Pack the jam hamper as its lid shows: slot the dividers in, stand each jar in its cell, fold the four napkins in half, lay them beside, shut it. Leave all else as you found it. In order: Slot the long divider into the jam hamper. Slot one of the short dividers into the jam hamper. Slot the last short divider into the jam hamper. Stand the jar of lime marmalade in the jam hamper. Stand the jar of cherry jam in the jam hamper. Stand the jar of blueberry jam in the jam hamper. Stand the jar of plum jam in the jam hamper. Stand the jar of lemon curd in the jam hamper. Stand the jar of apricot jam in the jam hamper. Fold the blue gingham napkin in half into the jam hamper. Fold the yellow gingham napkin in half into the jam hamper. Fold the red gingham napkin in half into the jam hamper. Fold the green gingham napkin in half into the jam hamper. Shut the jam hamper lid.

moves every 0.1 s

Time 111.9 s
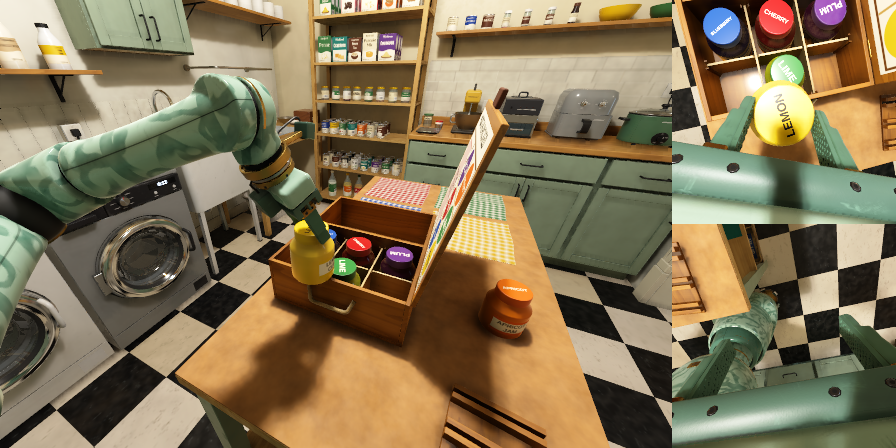C530 R602555246497600495591500458110e611495176 L490557348535589528562500422059e404533317 E525530

L484498539501516500500
L485501535501514500500
L488504529500511500500
L492509518500507500500
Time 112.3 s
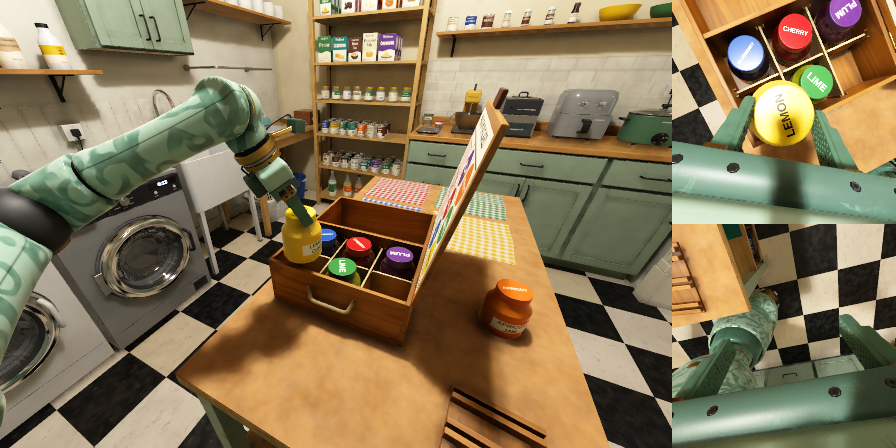C530 R602555246497600495591500458110e611495176 L484558362540589521546500411059e404538318 E525530

L497513507
L500509500
L500502499
hold
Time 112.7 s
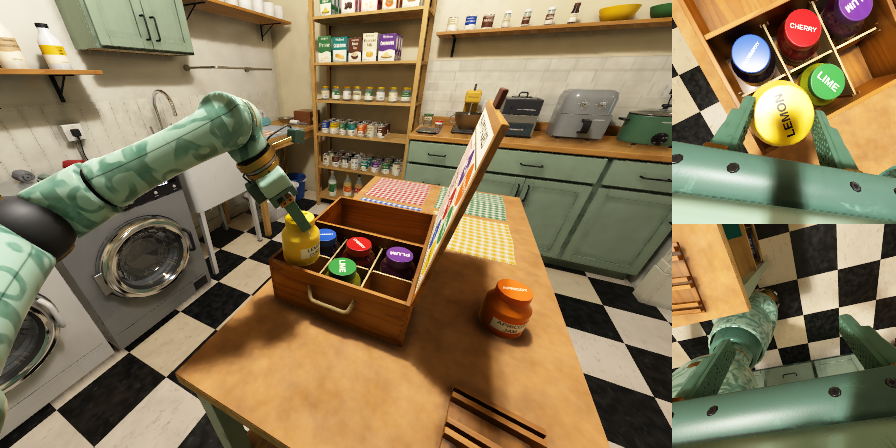C529 R602555246497600495591500458110e611495176 L483563365541589519542500409059e404540318 E525530

hold
L500497498
hold
L500500499
L501505499
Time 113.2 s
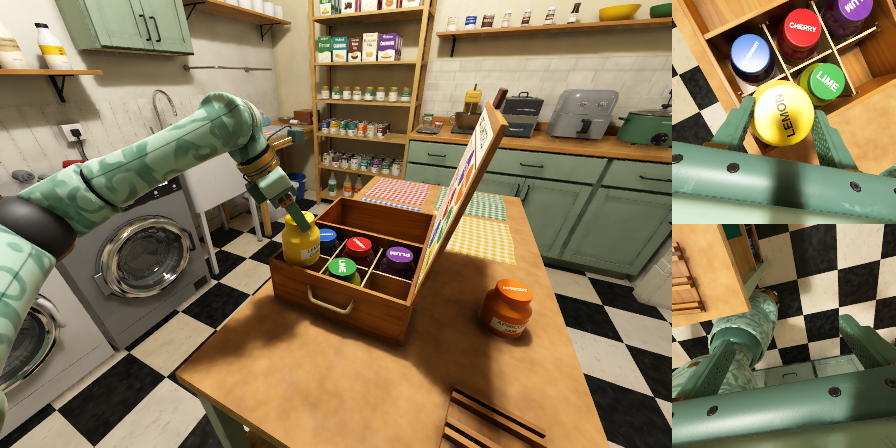C529 R602555246497600495591500458110e611495176 L483563365541589519542500409059e404540318 E525530

L502511499501501499500
L503516499
L502519499
L500520499
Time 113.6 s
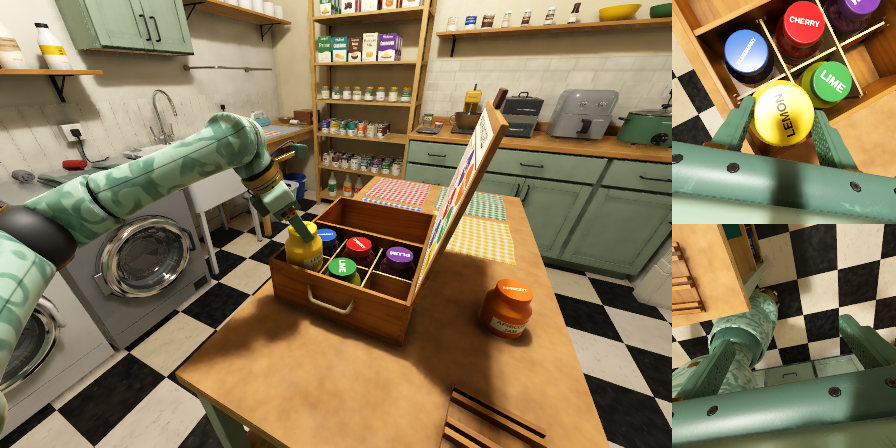C529 R602555246497600495591500458110e611495176 L485570365542589519542500409059e403543317 E525530

L499520499
L499520499
L500520498
L500520499
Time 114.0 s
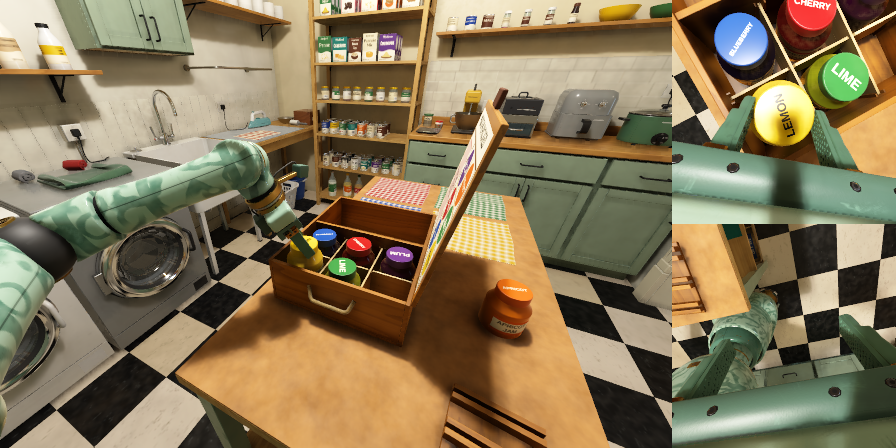C529 R602555246497600495591500458110e611495176 L485580365542589519542500409059e401547316 E525530

L499517499
L499512499
L499506498
hold
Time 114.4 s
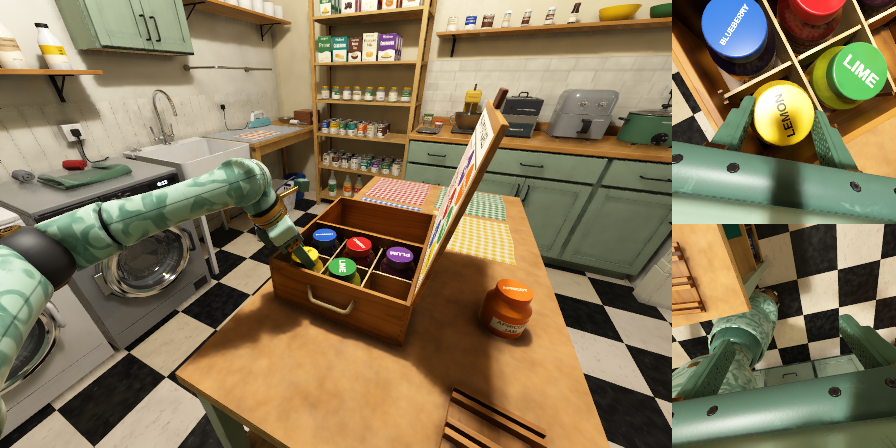C529 R602555246497600495591500458110e611495176 L485587365542589519542500409059e401550316 E525530

L500498499
hold
hold
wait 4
L500499499500500500510
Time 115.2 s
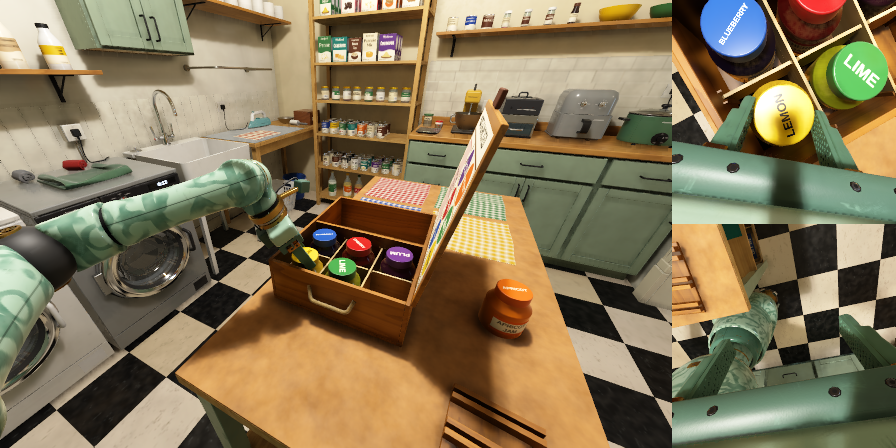C529 R602555246497600495591500458110e611495176 L485587365542589519542500409059e401550316 E525530

hold
hold
hold
hold
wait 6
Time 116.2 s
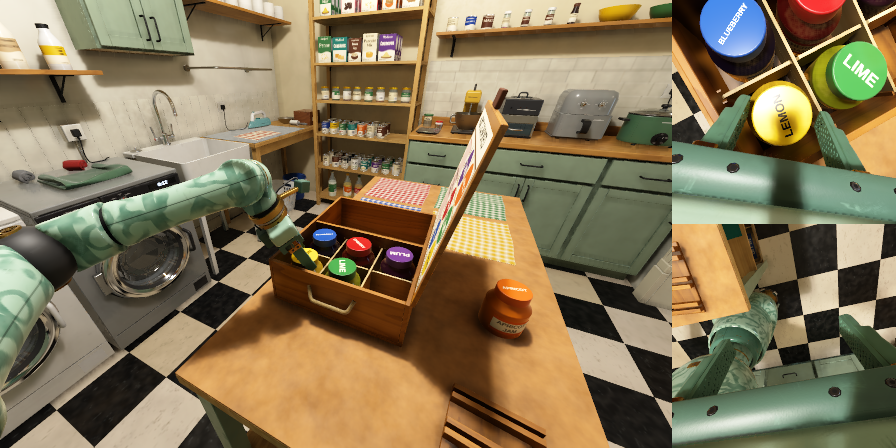C529 R602555246497600495591500458110e611495176 L485587365542589519542500409069e401550316 E525530

L499490500
L500479499
L501469496499497501500
L502467493497493502497
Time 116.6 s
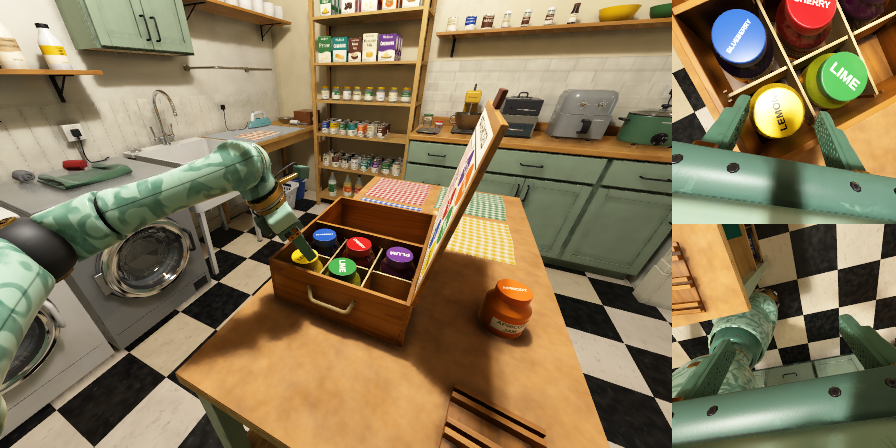C529 R602555246497600495591500458110e611495176 L485577364541589519544499410069e402547317 E525530

L502476489496489504500
L503488486495486505500
L503495484494485504500
L503496484494485504495
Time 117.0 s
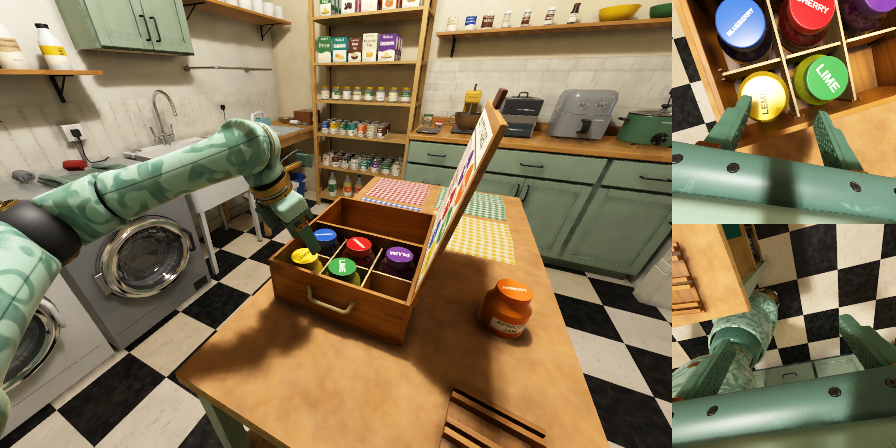C529 R602555246497600495591500458110e611495176 L486572358531593520562496421061e405542318 E525530

L503495483493485504500
L504495483493485505500
L503495483494485505500
L503495483494485505496
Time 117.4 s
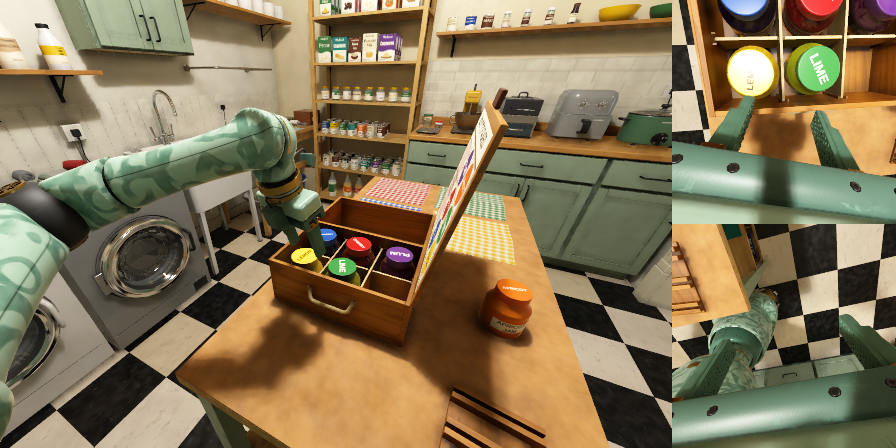C529 R602555246497600495591500458110e610495176 L487571351520596517578495437057e408536320 E525530

L503495483494485504500
L504495483493485504500
L503495483493484505500
L504495483494484505496
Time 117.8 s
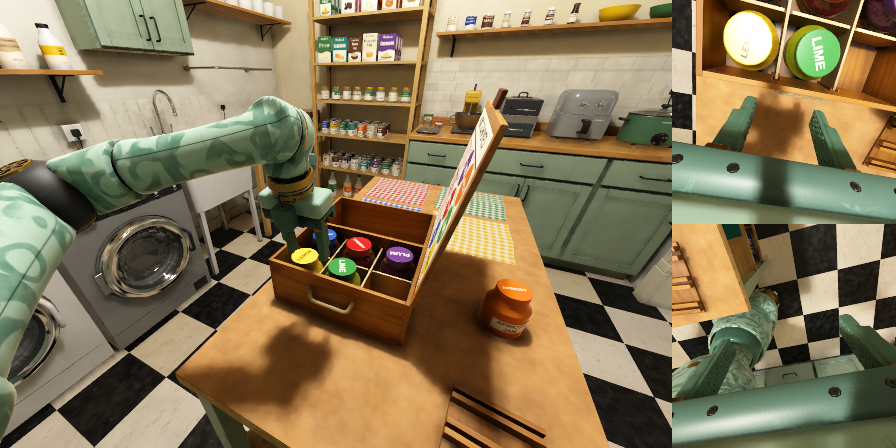C529 R602555246497600495591500458110e611495176 L489569344510599511590495457053e413530321 E525530

L504495483494485504500
L503494483494485504500
L503495484494486504500
L503495485494488504497
